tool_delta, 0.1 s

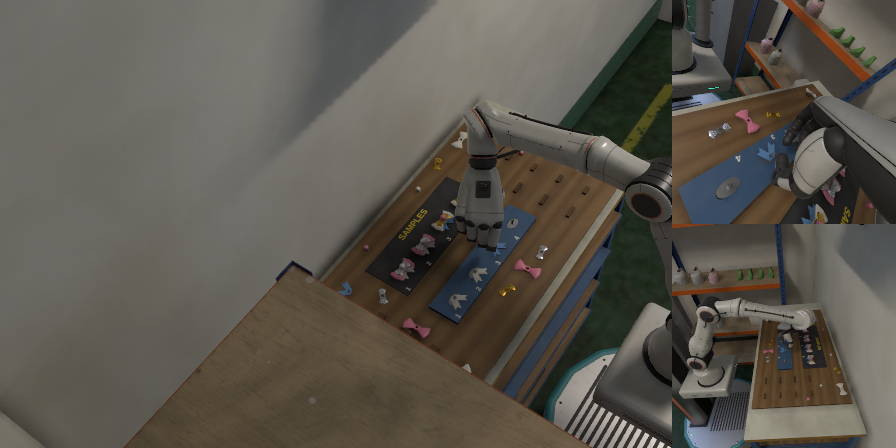R 210 1430 1028, 5 100 -2, -16 -2 -99, 6, tips 24 47 155, 25 87 157, 9 61 105, -14 57 94, -31 55 85. Base. Camera 2332, -9 79 61, 99 12 0

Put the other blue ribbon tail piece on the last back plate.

R456516493502498515499t501500500i500499500m500500500r500500500l500500500
